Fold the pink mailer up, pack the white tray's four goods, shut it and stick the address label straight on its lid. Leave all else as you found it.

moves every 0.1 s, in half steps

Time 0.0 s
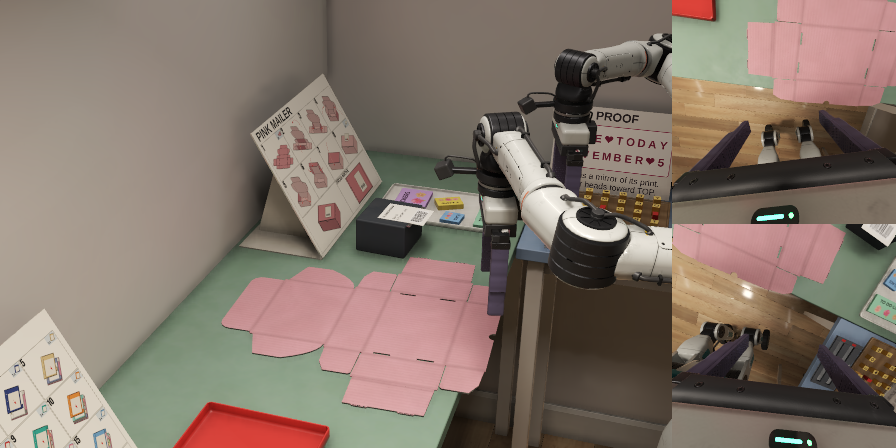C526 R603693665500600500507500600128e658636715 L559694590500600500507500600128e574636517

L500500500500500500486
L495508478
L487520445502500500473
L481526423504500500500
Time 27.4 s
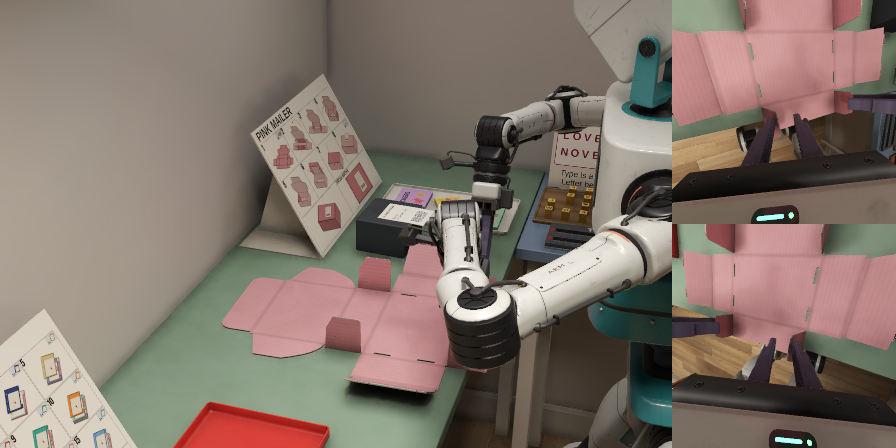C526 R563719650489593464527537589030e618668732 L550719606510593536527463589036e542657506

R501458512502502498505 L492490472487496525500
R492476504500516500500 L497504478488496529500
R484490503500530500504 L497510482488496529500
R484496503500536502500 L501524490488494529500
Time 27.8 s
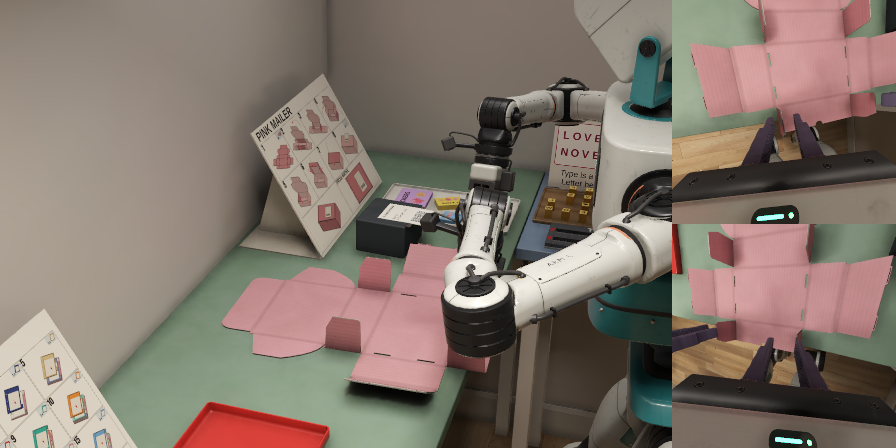C526 R562712652485593467537536586039e617665732 L548718600490596527530477593036e540654509

R484496505498538502505 L504534498490494529500
R484496507498538502500 L504538504490496529500
R482498507500536502504 L504538504488496529500e477528578
R484498505500536502500 L504540504488496529500e481532583
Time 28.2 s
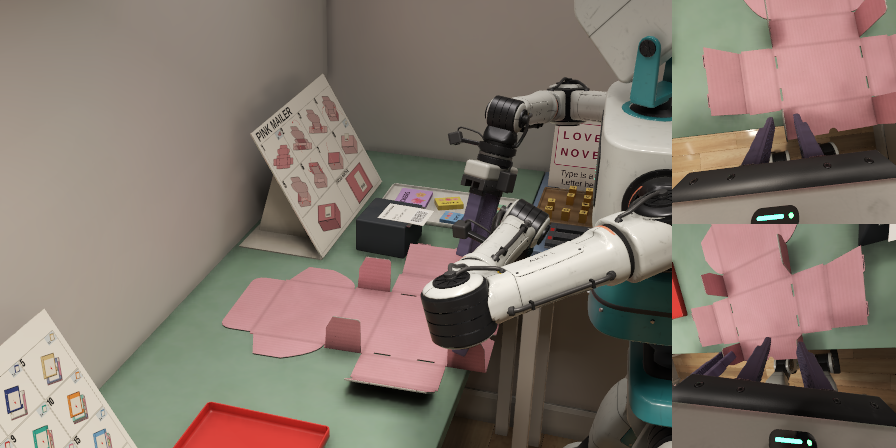C526 R558712653475593472559537571048e617665732 L549726600468593518530492595036e535660522

R486496505498534502500 L502536504490496529500e489538579
R492498502498522500500 L502520504495498518500e495524550
L502506502e499508516
R498500500e500490504
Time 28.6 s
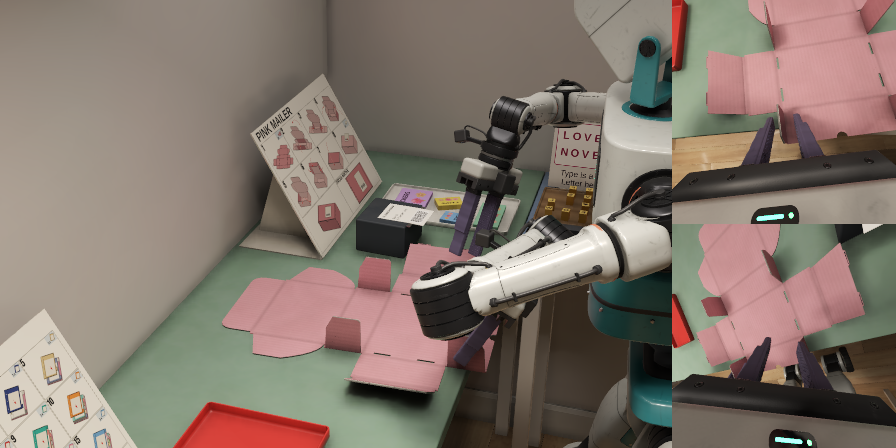C526 R556711654470592476570538560048e616666732 L550731601455588514529500596036e534665533

Re500492502
hold
L500500500
L500500500500500500482
L500500498
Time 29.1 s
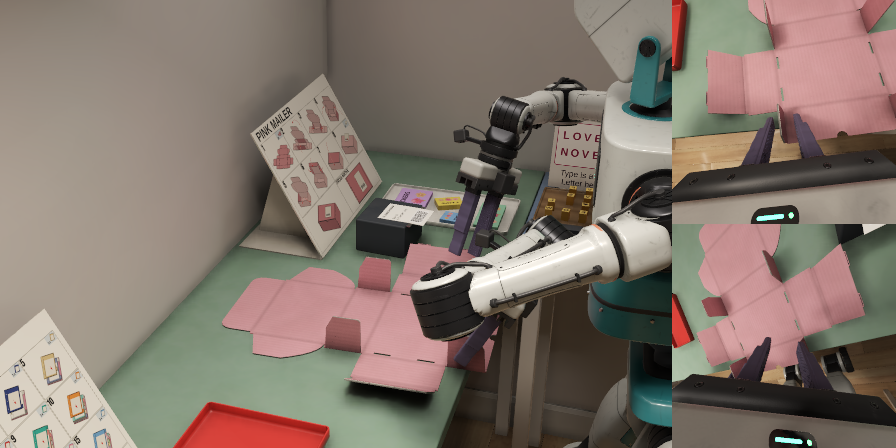C526 R556711654470592476570538560048e616665732 L550731601455588514529500596036e534665533

L500500496500500500464
hold
hold
hold
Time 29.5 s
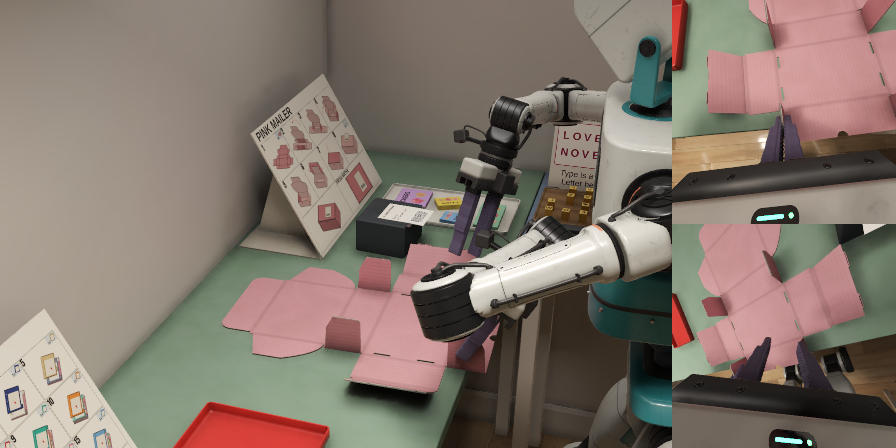C526 R556711654470592476570538560048e616665732 L550731601455588514529500596003e534665532

R500500500500502500505 L498500500498500498500
R494498502500516502500 L494498500495500486500
R488496505500530502509 L492496500492500472500
R486496507500536502500 L490494503490500467500
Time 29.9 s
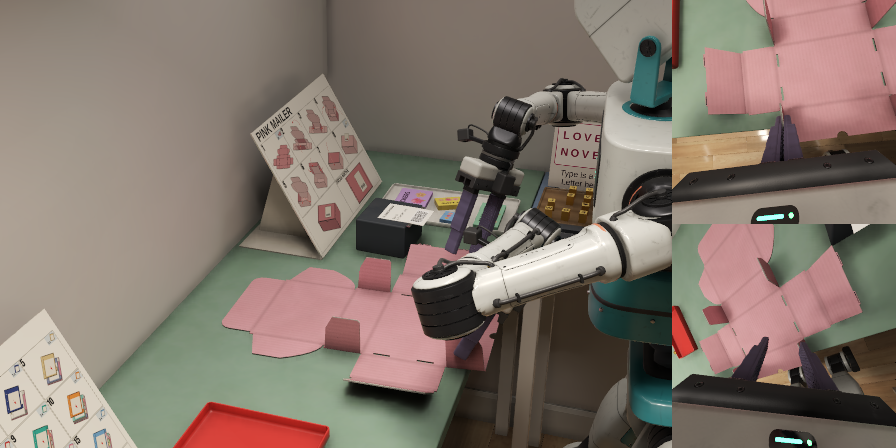C526 R555711655467592480576539552057e615665731 L549730601465593511529500596002e534662529

R484496507498538502505 L490496503490500467500
R484496507498538502500 L490496503490498467500
R486498507500536500504 L490496503490498467500
R486496507500536500500 L490498503490500467500
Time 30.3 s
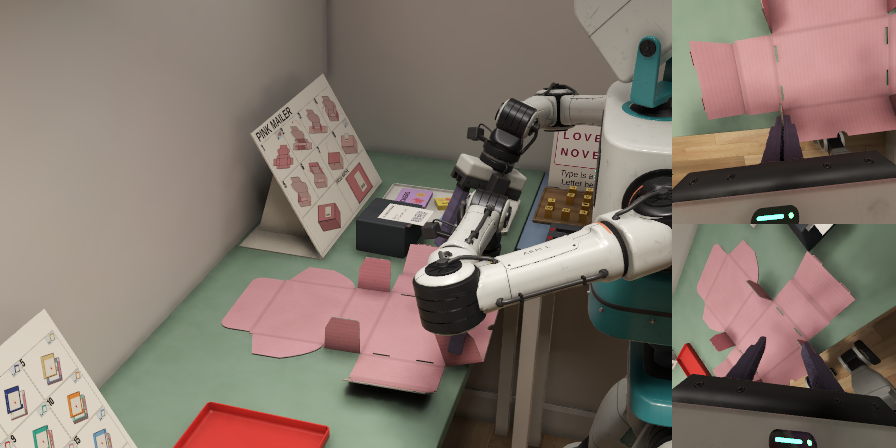C526 R552710656462592489587540528066e610667729 L547729602489599503529500596002e534659527

R487496509498536502505 L490498503490500467500
R487496509498538502500 L490498503490500467500
R486498507500538502504 L490500503490500467500
R486496507500536502500 L490502503490500467500e494498528
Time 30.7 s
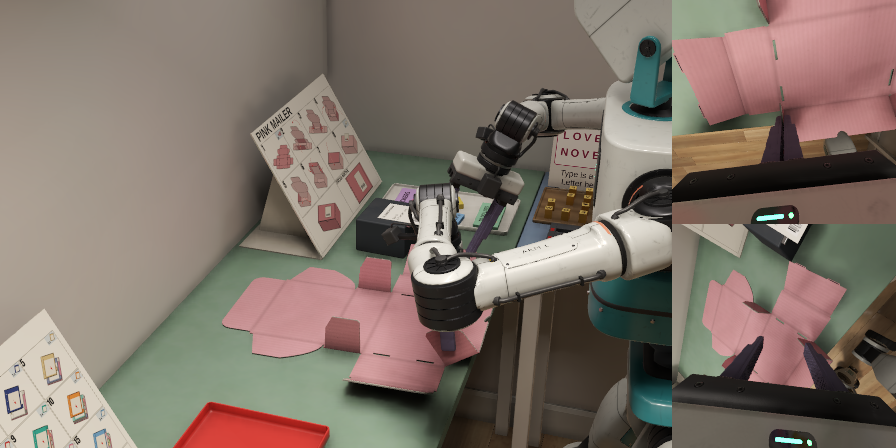C526 R549709658459591500591541501075e603669725 L544728602515599495530500596002e533659530

R488496507500536502505e469492482 L488502505490498469500e492504533
R489496509500538502500e465472488 L488502503490498469500e496512536
R488496507500534502500e467464490 L488502503490500469500
R494498504498520500500e484478493 L488504503490500467500
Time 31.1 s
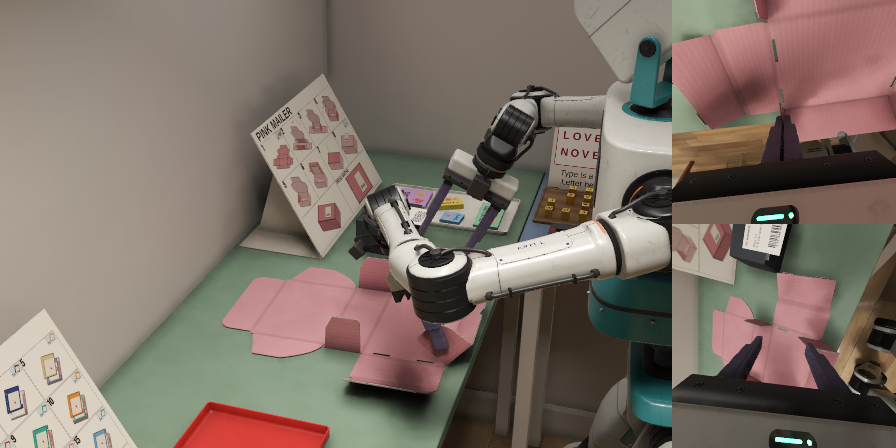C526 R546708660459591511587542476080e596664722 L542728603539591488529500596002e532660538

L488504503490500467500
R500500500500500500500 L490504503490500469500
R500504498 L490506503490500469500
R500518500e502496504 L490508503490500469500e508514574
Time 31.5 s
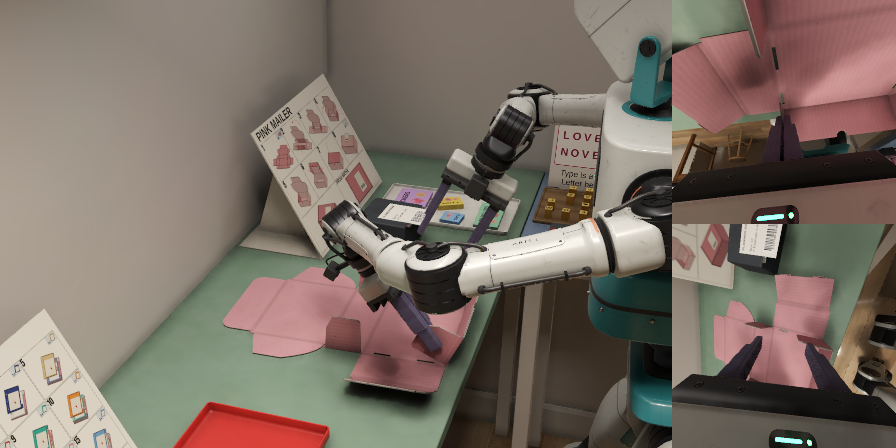C526 R546708660459591512587542474080e596664721 L539729604561577482529500596002e533664550

R500532500e506500506 L490506503490500471500e511504579
R500536500 L492504502495500482500
R500534500 L496502500498500496532
R500520500
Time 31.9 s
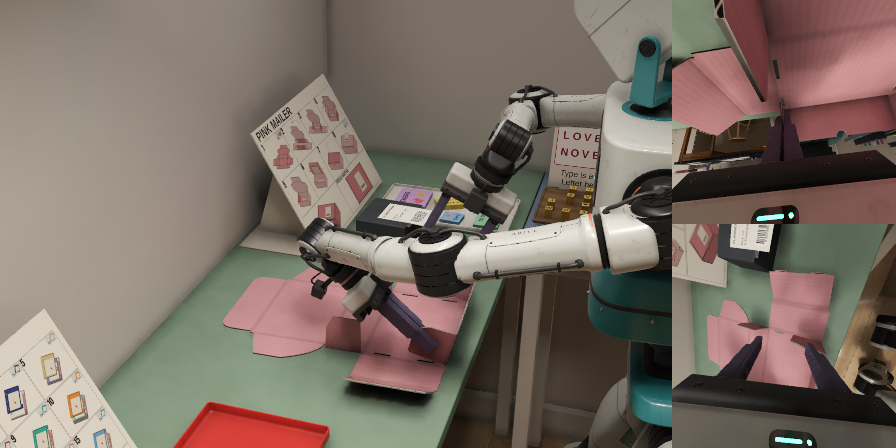C526 R546715660459591512587542474080e597665722 L538729604571567478529500596002e535665562

hold
hold
hold
hold
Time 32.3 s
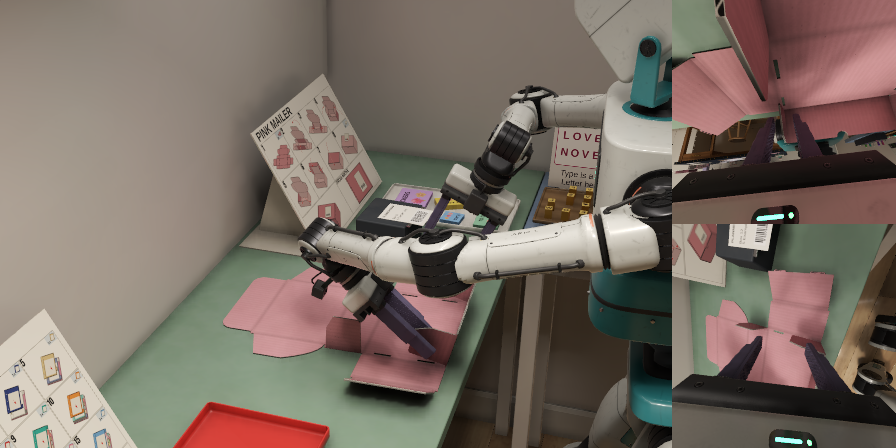C526 R546715660460591512587542474080e597665722 L538730604571567478529500596034e535665562

L492502502500500502500
R490510503 L459504513505500516500
R482512505 L423506523508500530500
R480516507 L407506528510500533500
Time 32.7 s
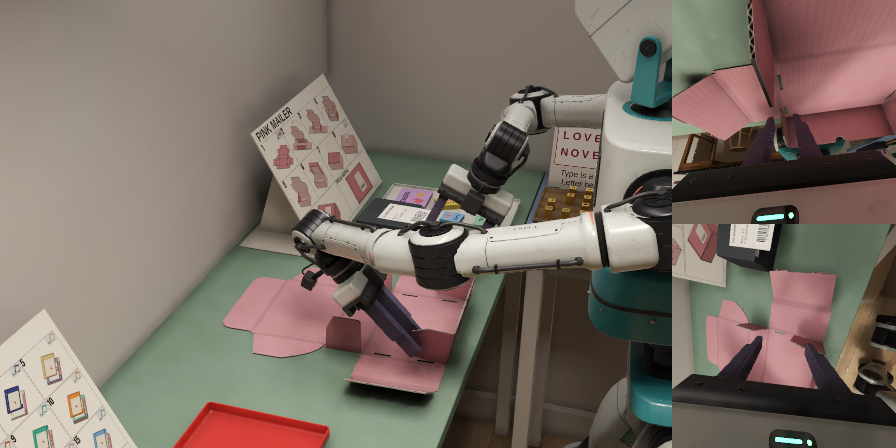C526 R545716660460591512587542474080e597665722 L530730607563575481529500596034e535663565

R482516505 L406506530510500535500
R490514505 L404506530510500535500
L404506528510500535500
R500510500 L404506528510500537500
